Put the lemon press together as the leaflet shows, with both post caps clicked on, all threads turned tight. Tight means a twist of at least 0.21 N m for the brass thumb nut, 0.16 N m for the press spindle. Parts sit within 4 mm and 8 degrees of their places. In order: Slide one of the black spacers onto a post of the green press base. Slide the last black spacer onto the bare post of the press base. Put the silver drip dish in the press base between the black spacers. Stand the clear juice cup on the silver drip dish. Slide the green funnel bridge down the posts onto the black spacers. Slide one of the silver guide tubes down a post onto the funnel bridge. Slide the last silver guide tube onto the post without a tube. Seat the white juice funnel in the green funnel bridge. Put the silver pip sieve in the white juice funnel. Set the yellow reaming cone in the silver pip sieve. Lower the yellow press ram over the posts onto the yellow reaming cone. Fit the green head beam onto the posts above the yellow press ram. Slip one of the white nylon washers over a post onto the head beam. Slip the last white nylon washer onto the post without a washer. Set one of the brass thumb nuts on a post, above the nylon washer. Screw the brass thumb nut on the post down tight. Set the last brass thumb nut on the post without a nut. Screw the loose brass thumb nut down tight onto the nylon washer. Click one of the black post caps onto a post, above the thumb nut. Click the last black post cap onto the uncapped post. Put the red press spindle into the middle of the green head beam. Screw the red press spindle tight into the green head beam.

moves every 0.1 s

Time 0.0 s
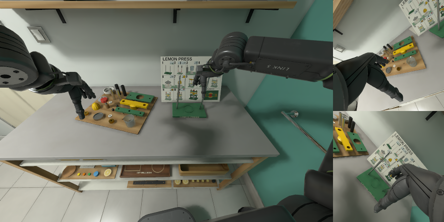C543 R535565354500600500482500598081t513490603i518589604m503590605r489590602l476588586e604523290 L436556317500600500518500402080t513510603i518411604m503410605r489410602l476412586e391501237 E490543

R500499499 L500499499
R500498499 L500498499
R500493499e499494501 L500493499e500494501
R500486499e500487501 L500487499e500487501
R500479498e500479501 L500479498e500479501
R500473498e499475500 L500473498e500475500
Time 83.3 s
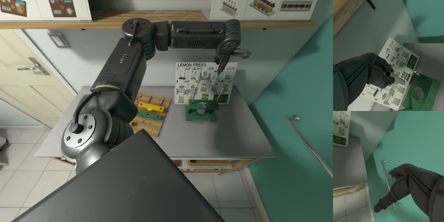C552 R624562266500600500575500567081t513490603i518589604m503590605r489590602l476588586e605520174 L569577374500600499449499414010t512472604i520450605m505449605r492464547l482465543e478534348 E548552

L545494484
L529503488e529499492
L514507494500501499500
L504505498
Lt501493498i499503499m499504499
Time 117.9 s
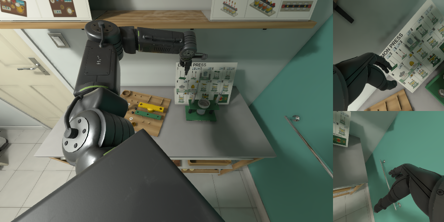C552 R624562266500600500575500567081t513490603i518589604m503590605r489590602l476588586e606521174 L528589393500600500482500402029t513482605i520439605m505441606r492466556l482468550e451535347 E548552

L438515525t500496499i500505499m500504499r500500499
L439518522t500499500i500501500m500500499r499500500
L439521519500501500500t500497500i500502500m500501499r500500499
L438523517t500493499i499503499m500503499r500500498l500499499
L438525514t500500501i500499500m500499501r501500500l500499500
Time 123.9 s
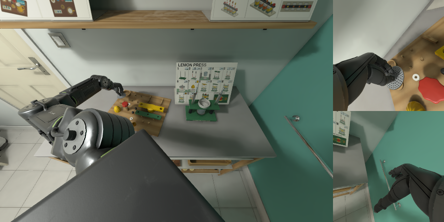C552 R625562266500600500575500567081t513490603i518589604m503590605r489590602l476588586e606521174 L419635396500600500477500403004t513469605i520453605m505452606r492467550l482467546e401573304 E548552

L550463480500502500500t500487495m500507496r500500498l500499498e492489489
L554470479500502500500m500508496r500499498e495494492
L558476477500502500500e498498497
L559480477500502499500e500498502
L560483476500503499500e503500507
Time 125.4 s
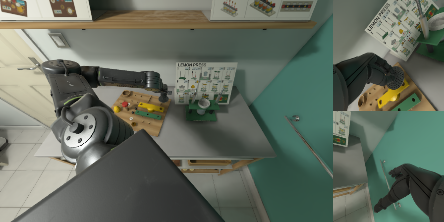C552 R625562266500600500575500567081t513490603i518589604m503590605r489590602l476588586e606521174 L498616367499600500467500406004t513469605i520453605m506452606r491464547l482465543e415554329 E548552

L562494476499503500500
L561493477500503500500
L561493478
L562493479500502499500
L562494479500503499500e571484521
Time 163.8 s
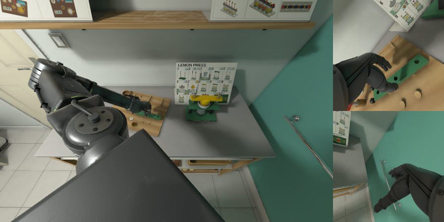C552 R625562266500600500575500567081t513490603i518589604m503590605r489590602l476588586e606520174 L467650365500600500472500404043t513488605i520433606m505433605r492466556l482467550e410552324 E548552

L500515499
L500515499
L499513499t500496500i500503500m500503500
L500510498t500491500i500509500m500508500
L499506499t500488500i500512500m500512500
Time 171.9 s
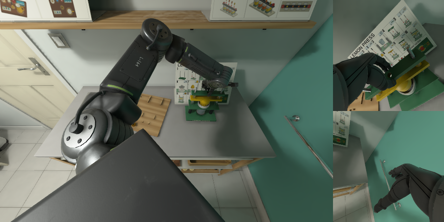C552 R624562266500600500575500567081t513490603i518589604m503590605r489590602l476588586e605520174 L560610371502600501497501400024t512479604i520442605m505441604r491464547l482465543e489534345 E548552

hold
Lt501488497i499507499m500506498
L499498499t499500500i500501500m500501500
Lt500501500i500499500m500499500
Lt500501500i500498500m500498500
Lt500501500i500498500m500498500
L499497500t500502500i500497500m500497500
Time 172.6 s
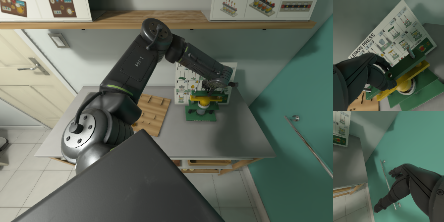C552 R624562266500600500575500567081t513490603i518589604m503590605r489590602l476588586e605520174 L560610371502600501497501400030t512481604i520439606m505439605r491464547l482465543e489534345 E548552

L499487500t500507500i500494500m500494500r500502502l500500502
L499475500i500495500r500503503l500501503
L499470499i500497500m500497501r500501505l500502505e497484497
L499473499r500500503l500501503
L499482499r500500502l500500503
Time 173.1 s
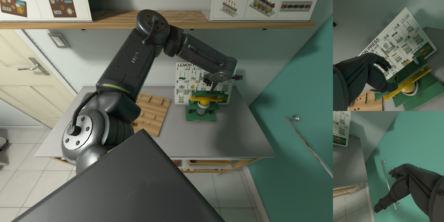C552 R624562266500600500575500567081t513490603i518589604m503590605r489590602l476588586e605520174 L560600371503600501497501400041t512488604i520434606m505433605r491466552l481467547e487530345 E548552

Lr500500502
hold
Lr500500502l501500501
Lr500500502
hold
Lt501502501i500496501m499504498l500500501
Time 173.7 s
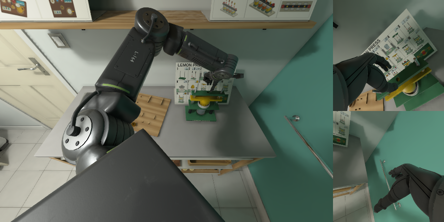C552 R624562266500600500575500567081t513490603i518589604m503590605r489590602l476588586e605520174 L560599371502600501497501400042t512488604i520434606m505434606r492466555l482467549e486529345 E548552

Lt501509501i498489501m499518489
Lt500517500i495482499m499528473
Lt500519498i495482497m500523465l500501500
Lt500514497i495488497m501512472
Lt500508498m501503483
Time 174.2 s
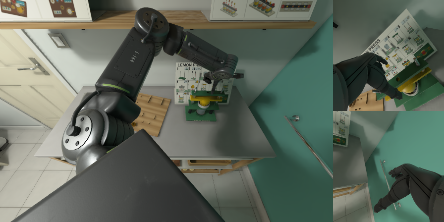C552 R624562266500600500575500567081t513490603i518589604m503590605r489590602l476588586e605520174 L560599371502600501497501400058t513508603i514412604m505463568r492466555l482467550e486529345 E548552

hold
Lm500500496
hold
hold
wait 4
L486498503t500496501i500504501
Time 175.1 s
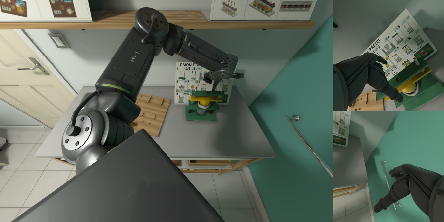C552 R624562266500600500575500567081t513490603i518589604m503590605r489590602l476588586e605520174 L560599371502600501497501400061t512511603i513411604m505463562r492466555l482468550e486529345 E548552

L471497506t500493502i500505502
L454502509500501500500
L443508510500502500500t500495501i500506500
L437515509t500494497i500511491e444508505
L436518507499502501500t500491492i500511489e442513502
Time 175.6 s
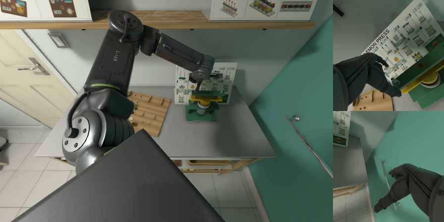C552 R624562266500600500575500567081t513490603i518589604m503590605r489590602l476588586e605520174 L539602375503600501495501400044t513501604i513425602m505463562r492466555l482468550e468530348 E548552

L437521504499502501500t500489487i500510487e439522499
L438522502499503501500t500490488i500509493e436533495
L438523500500503501500t501489493i501509497e433541489
L438523499500503501500t501491497i501503499e437539483
L437523498500502501500t500497499i500504500e439534476
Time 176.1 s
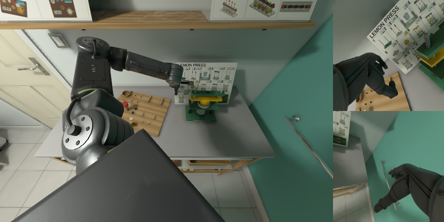C552 R624563266500600500575500567081t513490603i518589604m503590605r489590602l476588586e606520174 L511613376502600500490500400022t514485591i514437592m505463562r492466555l482468550e439544344 E548552

L438523496500502501500t500497500i500502500
L439524494500503500500t500498500
L440525492500503500500t500501500e450518463
L440526491500503501500t500499499i501504499m500500499
L440526489500502501500i500500499m500501500
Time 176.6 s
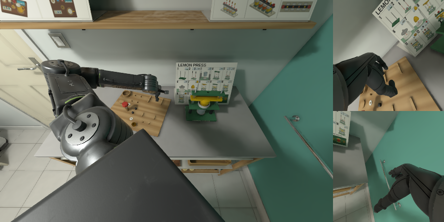C552 R625562266500600500575500567081t513490603i518589604m503590605r489590602l476588586e606520174 L487623374501600500486500401020t513484591i514439592m505463562r492466555l482468550e414554329 E548552

L440526488500502501500i500499500m500501500
L441526486500502501500m500500501
L442527484500503500500
L443528483500503500500e476502458
L444529482
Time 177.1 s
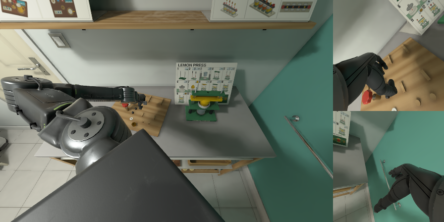C552 R625563266500600500575500567081t513490603i518589604m503590605r489590602l476588586e606520174 L459636368501600500482500402019t513482590i514439592m505463563r492466555l482468550e400556310 E548552

L445529480500502501500
L448530479
L453531480500502500500
L467529484500501500500
L480525489
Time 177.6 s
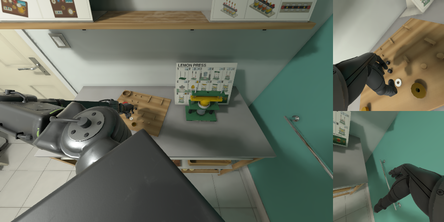C552 R625563267500600500575500567081t513490603i518589604m503590605r489590602l476588586e606520175 L440649361500600500479500402019t513482590i514439592m505463563r492466555l482468550e395557296 E548552

L492515494
hold
L499501499
hold
hold
L500504499
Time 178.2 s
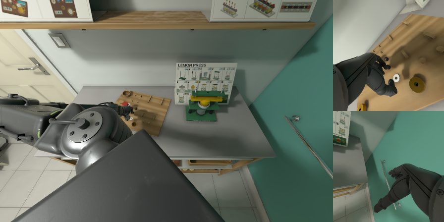C552 R625563267500600500575500567081t513490603i518589604m503590605r489590602l476588586e606520175 L438653360500600500479500402019t513482590i514439592m505463563r492466555l482468550e394560295 E548552

L501509500
L500513500e504501513
L499513500e508490527
L497511500500500501500e514477542
L500511499e520473550
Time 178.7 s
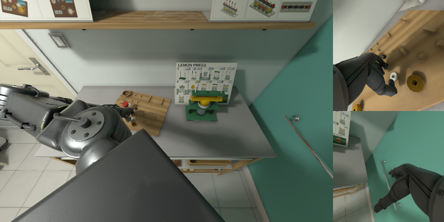C552 R625562267500600500575500567081t513490603i518589604m503590605r489590602l476588586e606520175 L437658360500600500479500402019t513482590i514439592m505463563r492466555l482468550e397557303 E548552

L502510498500500500500e518483539
L503508498500500499500e512493523
L501505498e507499512
L500503498e505500508
Le503499505
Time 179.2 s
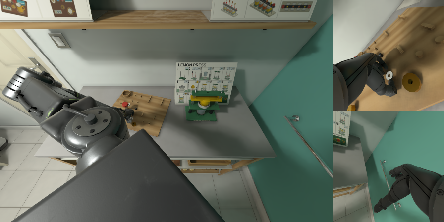C552 R625562266500600500575500567081t513490603i518589604m503590605r489590602l476588586e606520174 L438661360500600500479500402019t513482590i514439592m505463563r492466555l482468550e402553314 E548552

hold
hold
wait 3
Lt501498501i500503500
Lt501496500i501505500
Lt501496500
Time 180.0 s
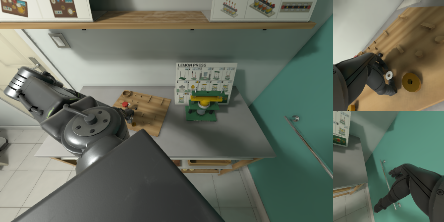C552 R625563266500600500575500567081t513490603i518589604m503590605r489590602l476588586e606520174 L438662360500600500479500402017t514482590i514440592m505463563r492466555l482468550e403553314 E548552

Lt500496500i500505500
Li500505500
Lt500498500i500505500
Lt500498500i500505500
Lt501497500i501505500
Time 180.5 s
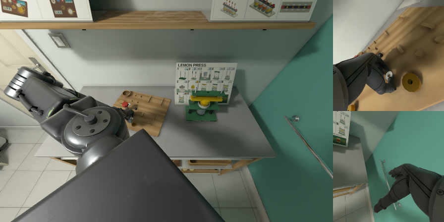C552 R625563266500600500575500567081t513490603i518589604m503590605r489590602l476588586e606520174 L438662360500600500479500402008t514477591i515448592m505463563r492466555l482468550e403553314 E548552

Lt500501500i500501500
Lt500498498i500503498m500500498r500500499
L500501499t500496498i501504497m500500497r500500497l501500498
Lt500495498i501505498
Lm500500497
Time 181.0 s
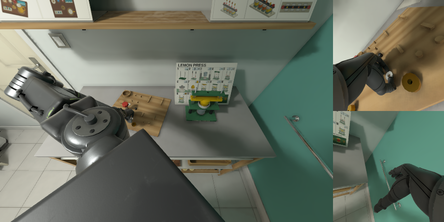C552 R625563266500600500575500567081t513490603i518589604m503590605r489590602l476588586e606520175 L438662360500600500479500402008t514476591i515448592m505463560r492466553l482468548e403553315 E548552

L499501499m500500497r500500498l501500498
Lr500500498
Lm500500497r500500498l501500498
hold
Lm500500498r500499498l500499499
hold
Lm500499498l500499499
L499500499
L499496499
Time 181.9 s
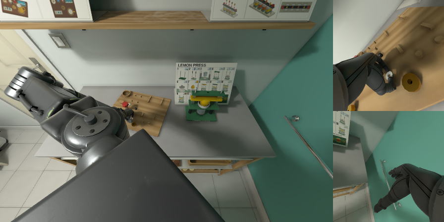C552 R625563267500600500575500567081t513490603i518589604m503590605r489590602l476588586e606520175 L438662360500600500479500402008t514476591i515448592m505463554r492465549l482466545e403553315 E548552

L500490500
L506480502500501499500
L514471505
L526463510499500499500
L537458515
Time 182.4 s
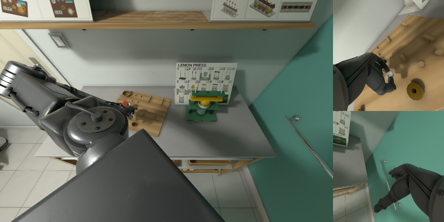C552 R625562266500600500575500567081t513490603i518589604m503590605r489590602l476588586e606520175 L442652362501600500479500402008t514476591i515448592m505462554r492465549l482466545e402547314 E548552

L545456517500500498500
L549456517500500498500
L551457516500500498500
L552459515500500498500
L553461514500500497500
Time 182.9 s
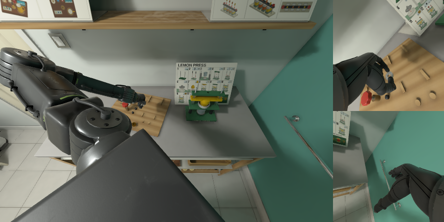C552 R625563266500600500575500567081t513490603i518589604m503590605r489590602l476588586e606520174 L463634370503600499480500402008t514476591i515448592m505462554r492465549l482466545e406542319 E548552

L554462513499499497500
L555463512499499497500
L557464510
L558466509500500497500
L558467508
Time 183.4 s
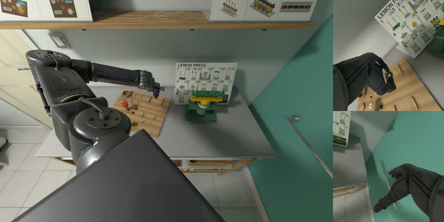C552 R625563266500600500575500567081t513490603i518589604m503590605r489590602l476588586e606520174 L488618375506600498480499402008t514476591i515448592m505462554r492465549l482466545e414547328 E548552

L559469507500499497500
L560470506500499497500
L561472504
L562473503500500497500
L563475501e554511526
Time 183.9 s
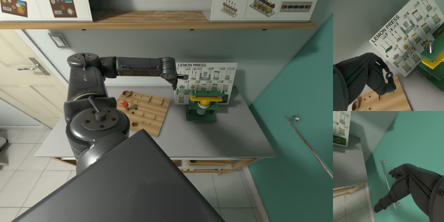C552 R624563266500600500575500567081t513490603i518589604m503590605r489590602l476588586e606520174 L515605378510599497481499402008t514476591i515448592m505462554r492465549l482466545e431555341 E548552

L564477499500500497500e557506523
L565479497500499497500e560499520
L565481496e560491516
L565483494501499498500e562482512
L565486493501500498500e562476508
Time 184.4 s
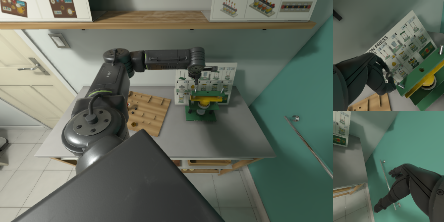C552 R624563266500600500575500567081t513490603i518589604m503590605r489590602l476588586e605520174 L544596377513599496482499402008t514476591i515448593m505462554r492465549l482466545e458554349 E548552

Re500499501 L565489491501500497500e564473502
L565493489e565472496
L563499487500499497500e563476491
L557506486e559485487
L541513489
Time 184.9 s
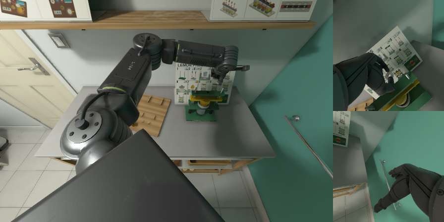C552 R624562266500600500575500567081t513490603i518589604m503590605r489590602l476588586e605520174 L573594373516599496483499401008t514476591i515448593m505462554r492465549l482466545e485542348 E548552

L523518493
L509514497
hold
hold
hold
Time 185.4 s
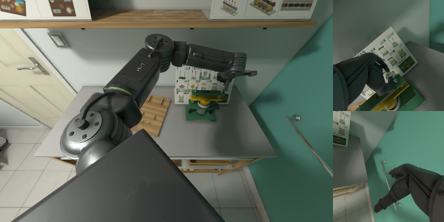C552 R624561266500600500575500567081t513490603i518589604m503590605r489590602l476588586e605519174 L579598371517599497483499401008t514476591i515448593m505462554r492465549l482466545e492543346 E548552

hold
L499500499501500500500t500497499i501506497r500499499l500499499
L499501499503500501500
L499501499504500503500
L500503499504500503500
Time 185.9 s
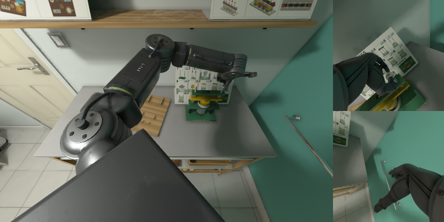C552 R624562266500600500575500567081t513490603i518589604m503590605r489590602l476588586e605519174 L579599371516599499483502401008t514477591i515448592m505462554r492465548l482465544e492543345 E548552

L499504499
L499506499
L499506500
L499506500
L498505500
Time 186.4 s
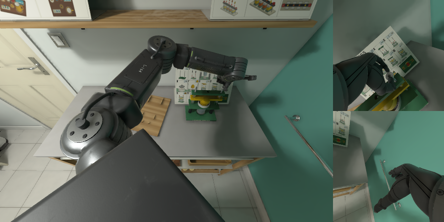C552 R624562266500600500575500567081t513490603i518589604m503590605r489590602l476588586e605519174 L579601371514599501483504402009t514477591i515448592m505462554r492465548l482465544e494544345 E548552

L498503499
hold
hold
hold
L499501500499500498500
L498503500498500495500
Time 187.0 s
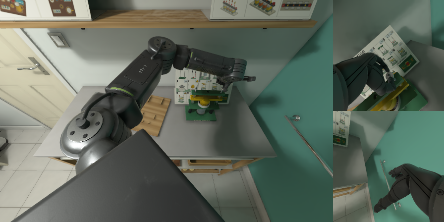C552 R624562266500600500575500567081t513490603i518589604m503590605r489590602l476588586e605519174 L579602371514599501483503401009t514477591i515448592m505462554r492465548l482465544e493545345 E548552

L498505500497500492500
L497505500496501490500
L498505500496501490500
L497506500497500492500
L498506500498500495500
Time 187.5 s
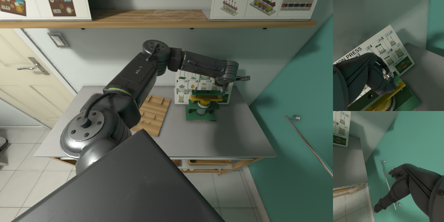C552 R624561266500600500575500567081t513490603i518589604m503590605r489590602l476588586e605519174 L579605371527596496483500401009t514477591i515448592m505462554r492465548l482465544e488548347 E548552

L499505500
L499506499
L499506499
L499506499
L499505499
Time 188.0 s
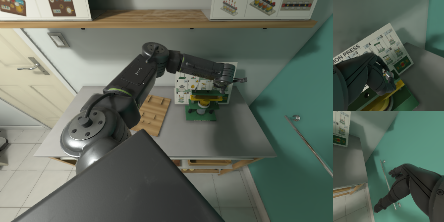C552 R624562266500600500575500567081t513490603i518589604m503590605r489590602l476588586e605519174 L579608371529596495483500402009t514477591i515448592m505462554r492465548l482465544e488550347 E548552

L499504499
hold
hold
hold
L499499500i501504498
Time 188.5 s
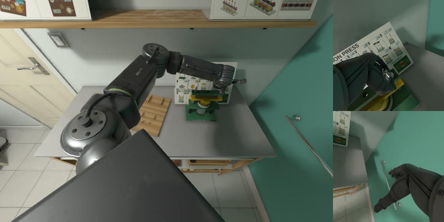C552 R624562266500600500575500567081t513490603i518589604m503590605r489590602l476588586e605519174 L579609371529596495483500402008t514477591i515448592m505462554r492465548l482465544e488550347 E548552

L499498500t500499499i500501499
Lt500501500i500499500
Lt500502500
Lt500503500i500498500
L498496499t499506500i499493500m500501503r500500502l500500501
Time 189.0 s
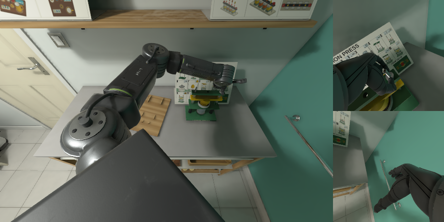C552 R624562266500600500575500567081t513490603i518589604m503590605r489590602l476588586e605519174 L579609371529596495483500402011t514478591i515447592m505462554r492465548l482465544e488550347 E548552

L498485499t499508500i499490499m500500505e500492500
L497471500t499504499m500500505r500501505l500502505e496485501
Re502500502 L490462505501503500500i499495500m500500505e489481502
L479462511501506501500m500501504r500500503l500500503e477481504
L464473520502510503500r500500502l500500501
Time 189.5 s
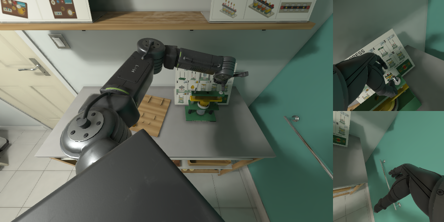C552 R624563266500600500575500567081t513490603i518589604m503590605r489590602l476588586e605520174 L576599373528596495480501402021t513484590i514437592m505463561r492465553l482467548e483545348 E548552

L455483524502513504500l500500501
L464493518502510503500e468489503
L480498509r500501501e487478499
Ll501500501e503470496
L499500499e509469494
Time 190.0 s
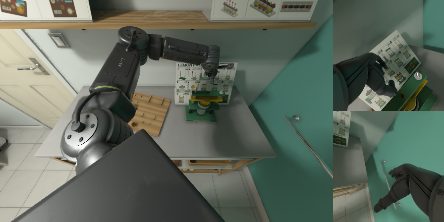C552 R624562266500600500575500567081t513490603i518589604m503590605r489590602l476588586e606520174 L565595379524597494468502405021t513484590i513437592m505464562r492466555l482467549e472538349 E548552

Le511470493
L497498500500500500500t500499500i500502499e511471492
L481500507501505502500t500498500i500503499e492483496
L461503516502512503500t500499500i500501500e469496500
L446507522503517505500t500498500i500502500
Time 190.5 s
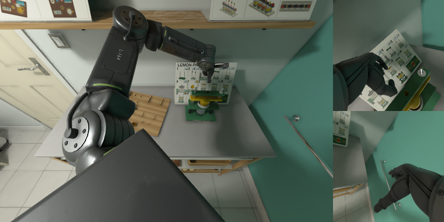C552 R624562266500600500575500567081t513490603i518589604m503590605r489590602l476588586e605520174 L559595382522597494462503407019t513483590i514439591m505464562r492466555l483467550e469528347 E548552

L439510523504520505500t501500500i500500501
L438512521504521506500
L438513519504521506500i500499500
L439514516504521506500
L438516514504521506500
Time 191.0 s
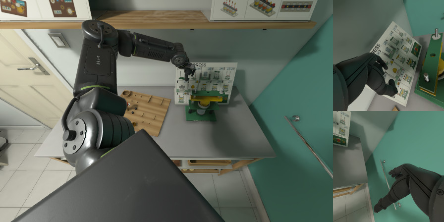C552 R624562266500600500575500567081t513490603i518589604m503590605r489590602l476588586e606520174 L535600390513599494438503422019t514483590i514439592m505464562r492466555l483467550e446536346 E548552

L438517513504520506500t499500500e458521487
L438518512504520506500e463520486
L438519509504519505500
L438519508504517505500
L438520506503513504500
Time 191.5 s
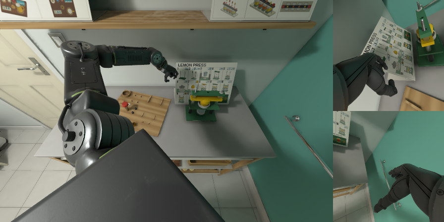C552 R624562266500600500575500567081t513490603i518589604m503590605r489590602l476588586e606520174 L507608396504600497417502444019t513483590i514439591m505464562r492466555l483467550e428546339 E548552

L438521505502509503500
L438522503501506502500
L438523501
L438523500
L438524499e480521478
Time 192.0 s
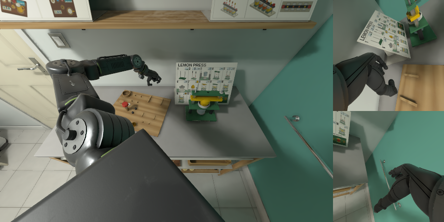C552 R625562266500600500575500567081t513490603i518589604m503590605r489590602l476588586e606520174 L477619399501600500411501454019t513483590i514439591m505464562r492466555l483467550e416556330 E548552

L439525497
L440526495
L441528494
L441529492
L443531491
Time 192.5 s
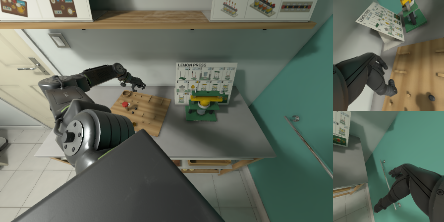C552 R625562266500600500575500567081t513490603i518589604m503590605r489590602l476588586e606520174 L450631397501600500411501454019t513483590i514439591m505464562r492466555l483467550e410565321 E548552

L444533489e496521486
L448535489e502536485
L454538489e510547486
L469537491e517547491
L484532493e519538496
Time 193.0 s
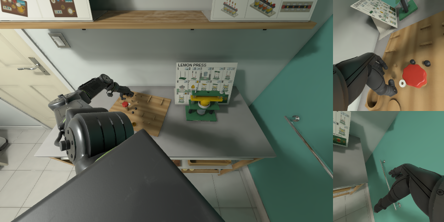C552 R625562266500600500575500567081t513490603i518589604m503590605r489590602l476588586e606520174 L428647393501600500411501454019t513483590i514439591m505464562r492466555l483467550e412580316 E548552

L495521496e514523499
hold
hold
hold
hold
